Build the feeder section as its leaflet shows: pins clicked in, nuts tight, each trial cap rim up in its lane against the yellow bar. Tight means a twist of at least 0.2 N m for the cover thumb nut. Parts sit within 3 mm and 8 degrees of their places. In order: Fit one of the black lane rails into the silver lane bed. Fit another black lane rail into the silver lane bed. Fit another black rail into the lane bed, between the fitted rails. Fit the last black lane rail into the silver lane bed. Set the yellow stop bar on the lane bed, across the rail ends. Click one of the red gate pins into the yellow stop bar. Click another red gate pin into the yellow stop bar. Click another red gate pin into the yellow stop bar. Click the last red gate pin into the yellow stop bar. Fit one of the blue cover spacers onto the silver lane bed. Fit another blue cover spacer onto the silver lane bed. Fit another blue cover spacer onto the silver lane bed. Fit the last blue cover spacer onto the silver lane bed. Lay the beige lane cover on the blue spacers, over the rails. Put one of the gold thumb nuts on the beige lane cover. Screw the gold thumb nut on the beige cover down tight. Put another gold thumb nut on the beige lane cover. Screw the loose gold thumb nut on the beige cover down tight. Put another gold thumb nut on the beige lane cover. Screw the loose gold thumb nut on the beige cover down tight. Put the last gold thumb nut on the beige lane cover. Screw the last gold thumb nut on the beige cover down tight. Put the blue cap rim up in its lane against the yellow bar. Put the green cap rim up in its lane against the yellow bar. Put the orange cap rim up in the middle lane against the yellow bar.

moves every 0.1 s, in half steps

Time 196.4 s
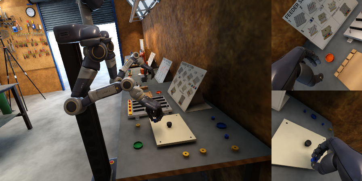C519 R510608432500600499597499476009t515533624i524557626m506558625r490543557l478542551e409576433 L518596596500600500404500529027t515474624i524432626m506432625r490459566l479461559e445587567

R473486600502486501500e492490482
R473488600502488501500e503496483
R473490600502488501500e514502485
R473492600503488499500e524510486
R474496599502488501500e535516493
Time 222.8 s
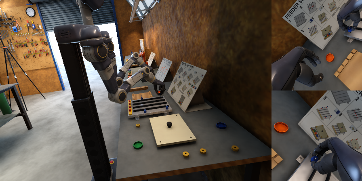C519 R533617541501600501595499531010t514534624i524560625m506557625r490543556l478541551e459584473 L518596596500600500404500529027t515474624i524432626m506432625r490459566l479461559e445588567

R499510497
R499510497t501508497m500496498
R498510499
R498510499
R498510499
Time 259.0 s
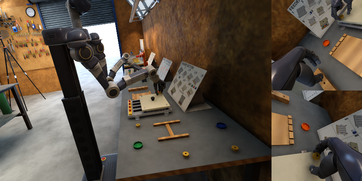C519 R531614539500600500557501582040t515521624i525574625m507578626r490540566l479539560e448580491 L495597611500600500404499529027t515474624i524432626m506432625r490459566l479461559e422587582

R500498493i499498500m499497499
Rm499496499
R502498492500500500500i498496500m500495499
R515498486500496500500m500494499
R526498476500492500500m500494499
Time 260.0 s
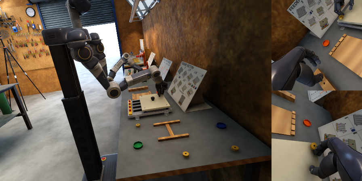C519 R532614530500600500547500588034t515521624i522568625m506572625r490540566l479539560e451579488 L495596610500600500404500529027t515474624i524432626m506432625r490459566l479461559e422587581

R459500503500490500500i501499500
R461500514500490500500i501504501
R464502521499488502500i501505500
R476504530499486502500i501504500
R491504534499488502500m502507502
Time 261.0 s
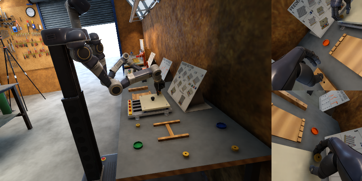C519 R532614539500600500528500596039t515521624i524572625m508579626r490540566l479539560e455576491 L495597611500600500404500529027t515474624i524432626m506432625r490459566l479461559e422588582

R520502514500498500500m498501500
R502500513m498497500
Rm499493499
hold
Rt500503500i500497500m500495499
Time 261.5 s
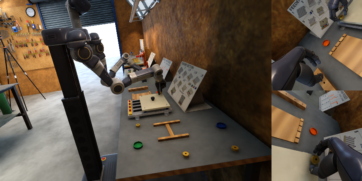C519 R533614542500600500528500596037t515521624i524572625m506574626r490540566l479539560e457574493 L495596611500600500404500529027t515474624i524432626m506432625r490459566l479461559e422588582

Rt500504500i500496500m500494499
Ri500496500
Rt500503500i500496500m500495500
Rt500503500i500496500m500496500
Rt500503500i500496500m500496500
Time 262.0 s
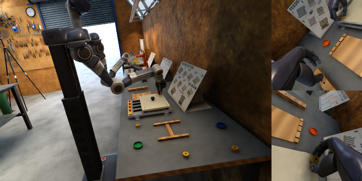C519 R533614542500600500528500596024t515526624i524565625m506566625r490540566l479539560e457574493 L495596611500600500404500529027t515474624i524432626m506432625r490459566l479461559e422588582

Rt500504500i500496500m500495500
Rt500504500i500496500m500496500
R499500497t500504500i500496500m500501500
Rt500505499i499498500m500497499
Rt501516495i498494498m500492497r500501498l500501498
Rt502526490i498488495m499486494r500500497l501500497
Rt501520493i498490497m499489496r500500497l501501497
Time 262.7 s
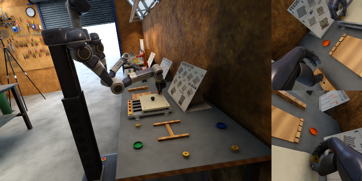C519 R533614542500600500528500596017t516531624i524562625m506563625r490540564l479539558e457574493 L495596611500600500404500529027t515474624i524432626m506432625r490459566l479461559e422588582

Rr500500497l501501497
R499498497500502500500t501522492i498490496m500489495r500500497
R499498497500512500500t502525490i498488495m500487494r500500497l500500498
R499500497500522500500t502528489i498486495m500486494r500500497l500500498
R499498497501528498500i498487495l500500498
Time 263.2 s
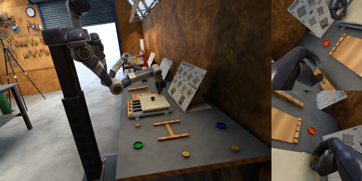C519 R533614542499600500536500593016t515531624i523561625m506563625r490540560l479540554e455576492 L495597611500600500404500529027t515474624i524432626m506432625r490459566l479461559e422588582

R499498497501528498500r500501497l500501498
R499498497500528500500t504528488m499485493l500501498
R501498498500528500500
R502498497500532500500t507528489i498489496r499501499l500501499
R502498497498534499500
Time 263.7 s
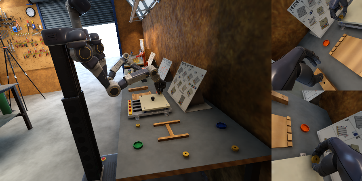C519 R533614542499600500559500581016t511531623i524560624m506563625r490541557l478541551e450578492 L495596611500600500404500529027t515474624i524432626m506432625r490459566l479461559e422588582

R501498498499536497500
R501498498501536498500t510527489i497489496r500502499
R502496497500536500500
R502496497500536500500t513528489m499484493
R502498497501536498500e483500513
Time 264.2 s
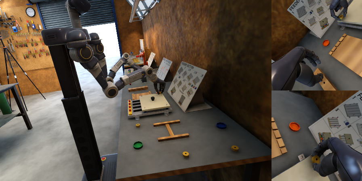C519 R533614542500600500582500558015t509532623i524559624m506563625r490543556l478542551e445580493 L495597611500600500404500529027t515474624i524432626m506432625r490459566l479461559e422588582

R502496497501536498500t514528489
R500496496500536500500
R502498497500536500500t515528488i497489496
R502498497500534500500
R500496496498534499500
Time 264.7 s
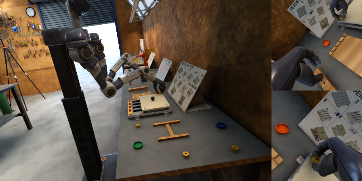C519 R533614542500600500595500530015t511531623i524559624m505563625r490543556l478542551e442580496 L495596611500600500404500529027t515474624i524432626m506432625r490459566l479461559e422587582

R500496496500534500500
R502498497500532500500
R501498494500530500500t515528488m500484492
R501496494500528500500
R501496494500518500500
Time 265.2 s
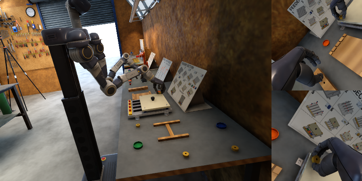C519 R533614542500600500600500503015t511531623i525559624m506563625r490543556l478542551e441578499 L495597611500600500404500529027t515474624i524432626m506432625r490459566l479461559e422588582

Rt516529487
hold
R501498494498504499500
hold
Rt517529487i496489495
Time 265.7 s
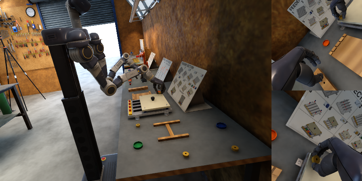C519 R533614542500600500600500501015t512531623i525559624m506563625r490543556l478542551e441578499 L495596611500600500404500529027t515474624i524432626m506432625r490459566l479461559e422587582

R499498497500500500500
hold
hold
hold
Rt501521492i498486495m500480491
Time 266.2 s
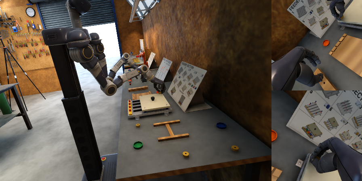C519 R534614543501600500600499502000t529551616i522557623m505560624r490543556l478542551e442578500 L495597611499600500404499529027t515474624i524432626m506432625r490459566l479461559e422588582

Rt490507498i499490496m500486494
Rt490507498i499489496m499488495
Rt490508497i498488496m498487495
Rt493506497i498489496m499488494
Rt493494502i500497499m500496497r500498502l501499502
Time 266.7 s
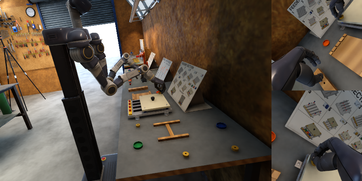C519 R535614542501600500600499501000t528552617i522557624m506558625r490543556l478542551e442578500 L495597611500600500404500529027t515474624i524432626m506432625r490459566l479461559e422588581

Rt491477506i501510501m500508499r500499505l501499503
Rt490467507i501517502m500514500r500498509l501498507
Rt488464508m500515501l501498506
Rt486464506m500508501l500499504
Rt491485501r500500502l500500502
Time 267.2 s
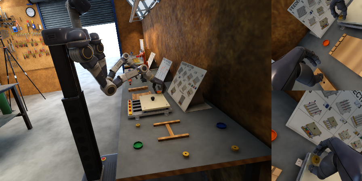C519 R533614542501600500600499501042t517517624i523574626m506574625r490541565l479539558e441578499 L494596611500600500404500529027t515474624i524432626m506432625r490459566l479461559e422588581

Rt497500500i501500499l500500501
Rt501507500i501499499
Rt502507500
Rt501505500
hold
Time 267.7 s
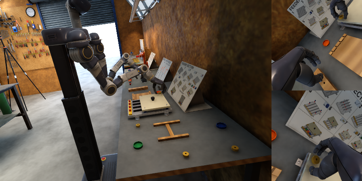C519 R533614542500600499600500501039t515519624i524573625m506574625r490541566l479539559e441578499 L495597611500600500404500529027t515474624i524432626m506432625r490459566l479461559e422587582

hold
hold
hold
R498500496500502500500
hold
R498500496500502500500t500499500
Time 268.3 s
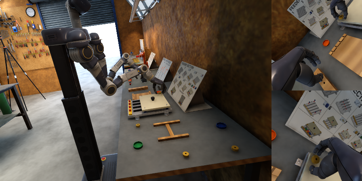C519 R533614542500600499600500500038t515521624i524573625m506574625r490541566l479539559e441578499 L495596611500600500404500529027t515474624i524432626m506432625r490459566l479461559e422587582

Rt500499501
hold
Rt500500501i500499500m500499500
R499500497500488500500
R500500496500472500500m500499500
R499500495500464500500t499500499
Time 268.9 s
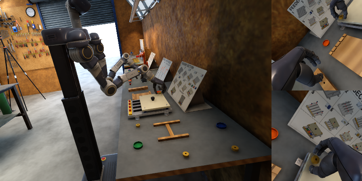C519 R533614542500600499600500509037t516521625i524572625m506573625r490541566l479539559e442579498 L495597611500600500404500529027t515474624i524432626m506432625r490459566l479461559e422587582

R498500496500462500500
R499500497500462500500
R499498497500462500500
R499498497501464498500
R497498498503464499500
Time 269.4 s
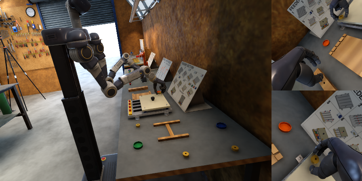C519 R534614541500600499590500543036t515521624i524572625m506573625r490541566l479539559e443580494 L495597611500600500404500529027t515474624i524432626m506432625r490459566l479461559e422588582

R497498498502462501500
R499500497500462500500
R499500497500462500500
R498498496500462500500
R499498497500462500500
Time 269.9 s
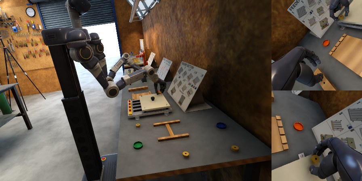C519 R533614541500600499569500573036t515521624i524572625m506573625r490541566l479539559e447579492 L495596611500600500404500529027t515474624i524432626m506432625r490459566l479461559e422587582

R498500499500462500500
R499498497500464500500
R498498496500464500500
R498500496502462501500
R498500499502462501500
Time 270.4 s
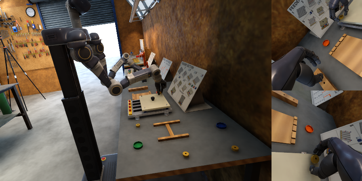C519 R533614541500600500539500592036t515521624i524572625m506572625r490541566l479539559e454576492 L495596611500600500404500529027t515474624i524432626m506432625r490459566l479461559e422588582

R499498497500474500500
hold
hold
Ri500499500m500499500
Rt500504500i500495500m500495500
hold
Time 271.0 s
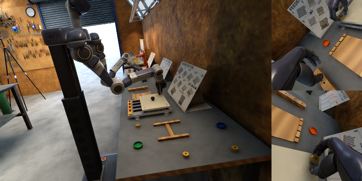C519 R533614541500600500528500596034t515522624i524571625m506571625r490541566l479539559e457575492 L495596611500600500404500529027t515474624i524432626m506432625r490459566l479461559e422588582

Ri500495500m500495500
Rt500503500i500495500m500495500
Rt500503500i500495500m500495500
Ri500498500m500495500
R497500498t500503501i500501500m500501500
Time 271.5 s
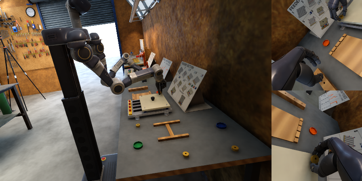C519 R534614541500600500528500596022t515527624i524564626m506564626r490541566l479539559e457575492 L495597611500600500404500529027t515474624i524432626m506432625r490459566l479461559e422588582

Rt500503501m500501500
Rt500505500
Rt500503499i499497499m500497499
Rt501514496i499491498m500491497r500500498l500500499
Rt503524491i498486496m499486494r500500497l500500497
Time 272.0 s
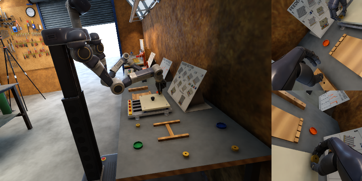C519 R533614541500600500528500596018t515531624i524563625m506564625r490541565l479539559e457575492 L495597611500600500404500529027t515474624i524432626m506432625r490459566l479461559e422588582

Rt504530488i498485495m499484493l501500497
Rr500500497
Ri497486495r500500497l501501498
Rt503529488l500500498
R498500499500508500500r500500497l500500498
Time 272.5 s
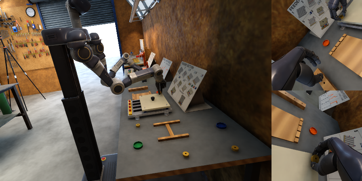C519 R533614541500600500529500596016t515532624i523563625m505563625r490541561l479540555e457575492 L495596611500600500404500529027t515474624i524432626m506432625r490459566l479461559e422588582

R498500499500518500500i498485495l500500498e484506507
R498498499500526500500
R499498497501528498500r500501498l500501498
R499498497501528498500
R499498497500528500500
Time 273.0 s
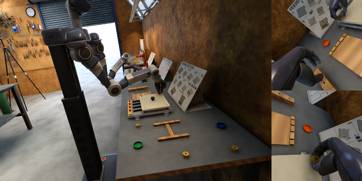C519 R533614541500600500551500586015t511532624i525562625m506563625r490541557l479541552e452577492 L495596611500600500404500529027t515474624i524432626m506432625r490459566l479461559e422588582

R499498497500530500500t508529488i497487495m500485493r499501499l500501499
R501498498501534498500
R502498497501534498500
R502498497500534500500t512529488r500501499
R502498497500534500500
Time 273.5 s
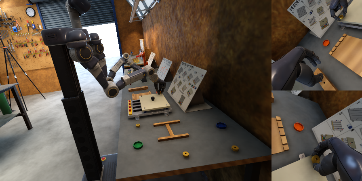C519 R533614542499600500574500567015t507533623i525561624m506563625r490542556l478541551e447579493 L495596611500600500404500529027t515474624i524432626m506432625r490459566l479461559e422588582

R500498496498532499500t515529488m499484493
R499498497500530500500
R498498499500528500500
R497498498501530498500t516529488i497486495
R496498500501532498500
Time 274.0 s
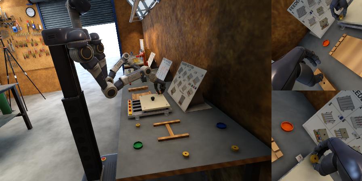C519 R534614541500600500590500544012t509534623i525562625m506559624r490543556l478541551e443580493 L495596611500600500404500529027t515474624i524432626m506432625r490459566l479461559e422588582

R496498502500522500500t517528487i496484494m499490495
R496498502
hold
Rt519528487i496483493m501492496
Rt515525490i496484494m500493497
Rt508512497i498493498m500497499
Rt500499500i500501500m499500500
